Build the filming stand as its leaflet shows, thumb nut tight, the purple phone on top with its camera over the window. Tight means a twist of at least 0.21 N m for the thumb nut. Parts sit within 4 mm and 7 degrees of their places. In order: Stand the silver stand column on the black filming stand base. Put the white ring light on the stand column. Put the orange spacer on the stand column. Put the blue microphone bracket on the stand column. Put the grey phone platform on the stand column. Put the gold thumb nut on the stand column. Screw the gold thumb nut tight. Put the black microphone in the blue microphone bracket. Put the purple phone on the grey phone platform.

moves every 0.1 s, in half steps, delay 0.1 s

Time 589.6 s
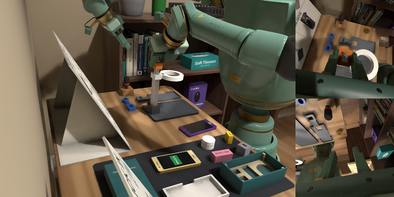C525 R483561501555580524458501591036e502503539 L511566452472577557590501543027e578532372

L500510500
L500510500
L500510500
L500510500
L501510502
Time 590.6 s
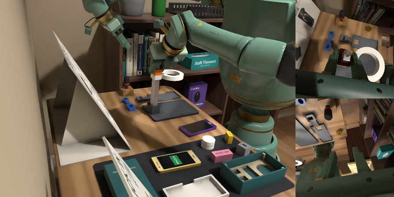C525 R483561501555580524458501591036e502503539 L511571452471577557590501543027e579535372

L500502500
hold
hold
hold
L500500500
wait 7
R502508490498490505500 L500498500500500500514
R503518481494480511503 L502498499500500500513
R503526472488468518500 L506490493
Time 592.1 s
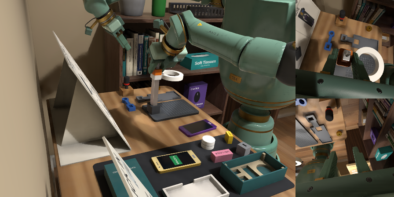C525 R483563499550582527452501588037e502504539 L511571452472577557590501543040e579535372

R504534465484458522503 L512482482
R505540456480452524500 L522474464
R504542450476448526500 L531474445
R505544447472444525500 L540480428
R507544447470444522503 L545488419
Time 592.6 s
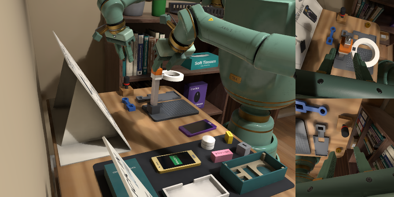C525 R484574488518595525418501557040e502508540 L517565440471577557590502544040e587531363

R508544444466444517500 L549492413
R509544441464444513500 L549492413
R509544441464444512500 L551492412
R514544442464444507504 L551492412
R516542441464444503500 L548494416
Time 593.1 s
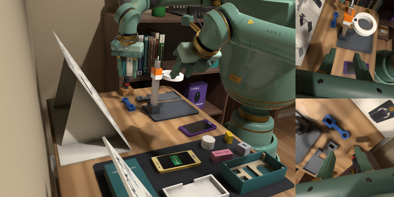C525 R487586472501600498400501509047e503518543 L531563417471577557590502543040e609528351

R516540443462446499500 L541494425
R516538447465448496500 L532496444
R515534454469454494503 L520498465
R513526464475464493500 L508498483
R509518476482474495500
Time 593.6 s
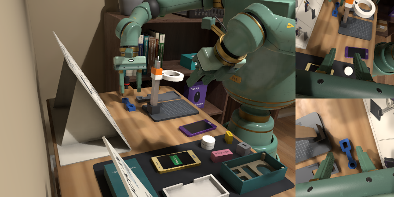C525 R491595459511595472406501465050e505528542 L538562404472577557590501543040e620525348

R505510487490486498500 L502498499
hold
hold
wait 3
R501498502 L499500503
hold
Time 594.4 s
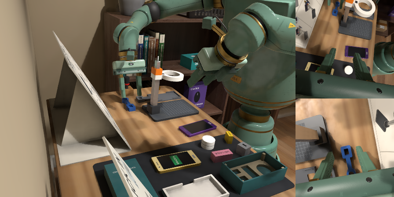C525 R492596457514594468409500460050e506530542 L538562404472577557590501543040e620525348

R499500503 L501500502
hold
hold
R501514502
R499530503
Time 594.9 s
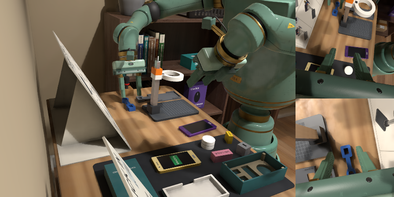C525 R491597457514594468408500460050e506530542 L538562405472577557590501543040e620525348

R501542502
R501544502
R500540500
R500532500
R500518500
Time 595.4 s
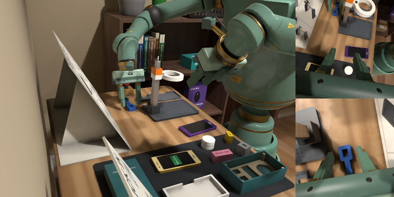C525 R491608458514594468409500460050e507536540 L538562405472577557590501543040e620525348

hold
hold
R501500502500500500466
hold
hold
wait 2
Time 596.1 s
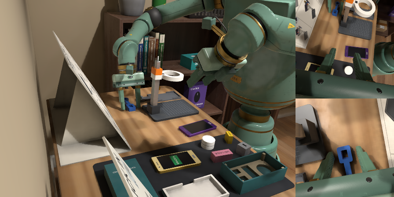C525 R491609458514594468408500460027e508536540 L538562405472577557590501543040e620525348

hold
R501498497
R501488497
R502472499
R505450502
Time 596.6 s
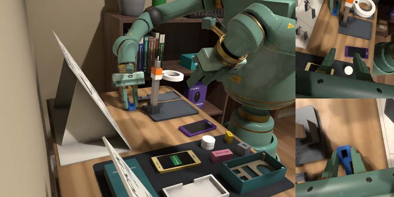C525 R491606458514594468408500460027e507535540 L538562405472577557590501543040e620525348

R510432502
R516414502
R524406500500498500500
R526400500
R526398500
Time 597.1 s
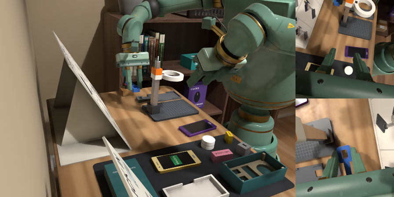C525 R496584458513594468409499459027e505524545 L538562405472577557590501543040e620525348

R527396501
R529396501
R529398501
R531402495500498500500
R544426481498498501500
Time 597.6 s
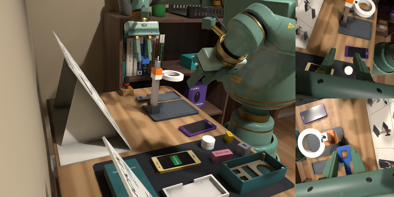C525 R503558458513594468409499459027e503511547 L538562405472577557590501543040e620525348

R555458467
R547486468
R532504477
R515506489
hold
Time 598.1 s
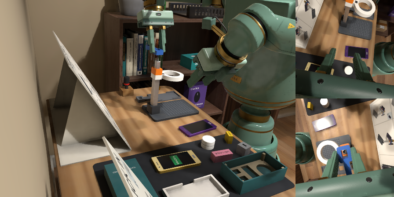C525 R513553452513594468409499458027e502509541 L538562405472577557590501543040e620525348

hold
R500500500
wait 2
R501502502
R503506501
R503508501
R501508502501498502500
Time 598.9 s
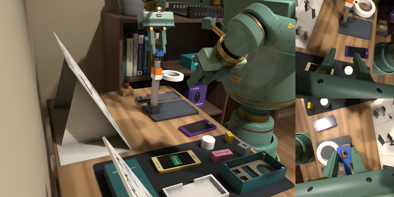C525 R513554452513594468409499458027e502510541 L538562405472577557590501543040e620525348

R501510502
R501510502
R501510502
R500510500
R502510499
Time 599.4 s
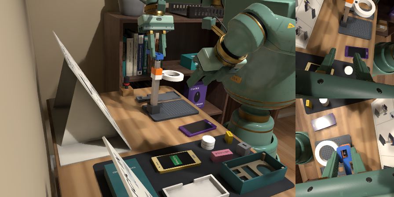C525 R513557452513594468410498457027e502511541 L538562405472577557590501543040e620525348

R502510499
R501510502
R501510502
R500510500
R500510500
